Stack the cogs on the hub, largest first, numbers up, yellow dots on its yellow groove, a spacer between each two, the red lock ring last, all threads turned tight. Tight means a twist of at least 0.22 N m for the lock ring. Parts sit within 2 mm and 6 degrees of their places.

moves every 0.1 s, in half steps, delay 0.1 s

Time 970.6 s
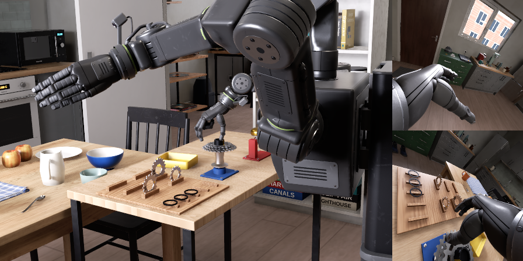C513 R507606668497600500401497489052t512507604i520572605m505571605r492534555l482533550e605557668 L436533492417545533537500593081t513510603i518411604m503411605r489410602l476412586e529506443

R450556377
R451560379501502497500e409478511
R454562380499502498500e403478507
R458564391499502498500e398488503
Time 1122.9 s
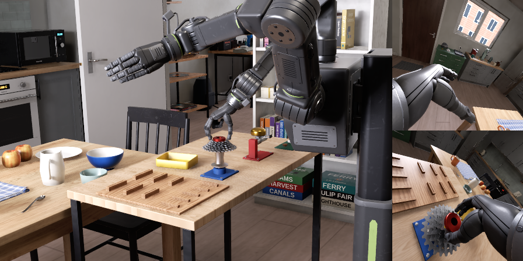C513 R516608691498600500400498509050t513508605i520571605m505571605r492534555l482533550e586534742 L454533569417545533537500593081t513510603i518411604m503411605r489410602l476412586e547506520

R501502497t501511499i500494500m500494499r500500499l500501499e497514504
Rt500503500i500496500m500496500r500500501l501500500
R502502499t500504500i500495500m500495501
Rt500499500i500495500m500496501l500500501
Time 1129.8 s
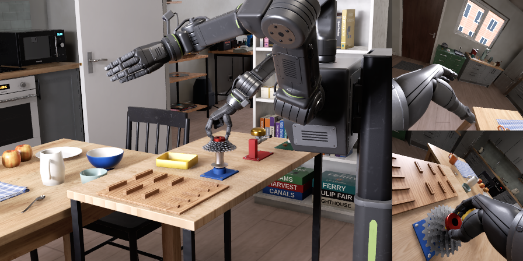C513 R516608690499600500401499513035t510516604i522563606m506564606r491536547l482535542e587543744 L454533569417545533537500593081t513510603i518411604m503411605r489410602l476412586e547506520

Rt499499500i501501500m501501500
R503500501t499499500i500502500m500502500
Rt500498500i500502500m500502500
Rt501494500i499505500m500505500r500500501l500500501
Rt502493500i498506500m500508500r500498503l500499503
Rt503496500i498503500m499508500r500499505l501497504
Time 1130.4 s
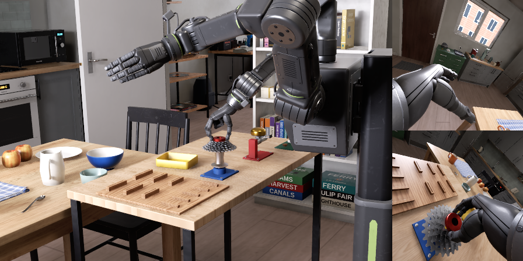C513 R516608691498600500401498514044t509511604i522568606m506568605r491535547l482535543e587544744 L454533569417544533537500593081t513510603i518411604m503411605r489410602l476412586e547506520

Rt503499500i499500500r500499503l500499503
R502498499t502501500m499499500r500500502
R502492499m500495500r500500502l500500501
R502482499500502500500m500494500l500500501
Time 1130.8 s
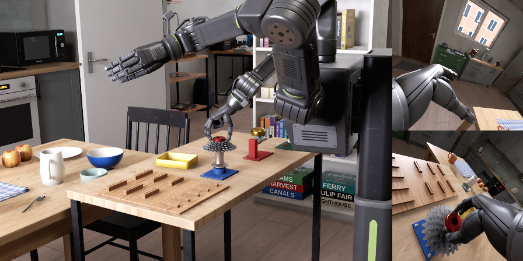C513 R516608691498600500401498514050t512509604i520569606m505574605r491534551l481534546e587543744 L454533569417545533537500593081t513510603i518411604m503411605r489410602l476412586e547506520

R502468499500508500500r500500502l501500501
R503454501500514500500r500500502l501500501
R506444512492522502500i499500500l500500501
R511438526480526506500r500500502l500500501
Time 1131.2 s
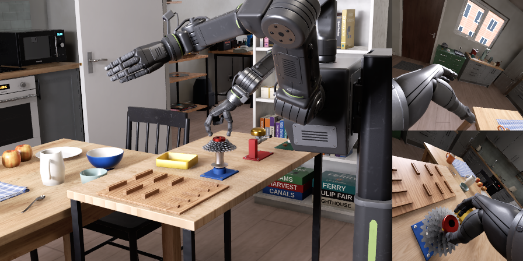C513 R516603691498600500402498519047t512509604i520569606m505569605r491534554l482533548e588541744 L454533569417544533537500593081t513510603i518411604m503411605r489410602l476412586e547506520

R520442548463526510500l500500501
R528448567447520516500l500500501
R533454582439516520500
R532458585438514523500
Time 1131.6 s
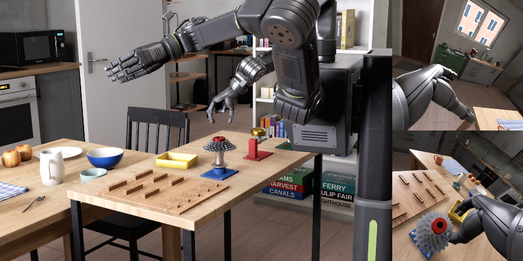C513 R519594697493598482405499532047t512509604i520569606m505569605r491534555l482533549e602544746 L454533569417545533537500593081t513510603i518411604m503411605r489410602l476412586e547506520

R527464574445514519500l501500501
R520470557456512516500
R513482534473506509500
hold
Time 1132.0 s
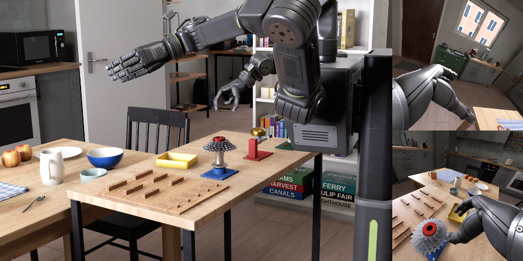C513 R523586710478584450409500541047t512509604i520569606m505569605r491534555l482533550e627557744 L455533569417544533537500593081t513510603i518411604m503411605r489410602l476412586e547506520

hold
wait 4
R503498496
hold
hold
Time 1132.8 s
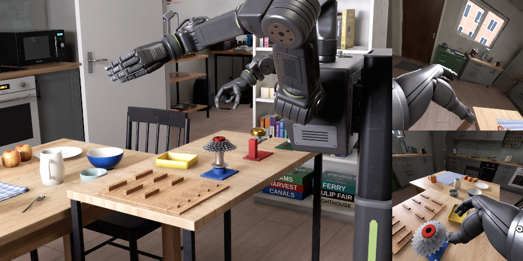C513 R524586711477582448409500541047t512509604i520569606m505569605r491534556l482533550e628557744 L455533569417544533537500593081t513510603i518411604m503411605r489410602l476412586e547506520

hold
hold
hold
hold
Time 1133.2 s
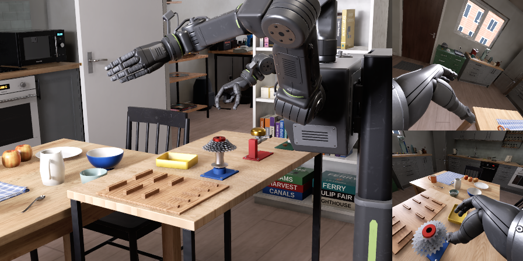C513 R524586710477582448409500541047t512509604i520569606m505569605r491534556l482533550e628557744 L455533569417545533537500593081t513510603i518411604m503411605r489410602l476412586e547506520

hold
hold
hold
hold
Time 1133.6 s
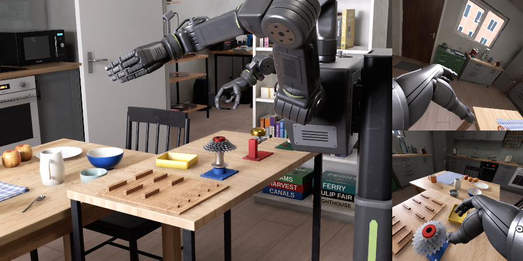C513 R524586710477582448409500541047t512509604i520569606m505569605r491534556l482533550e628557744 L455533569417545533537500593081t513510603i518411604m503411605r489410602l476412586e547506520

done
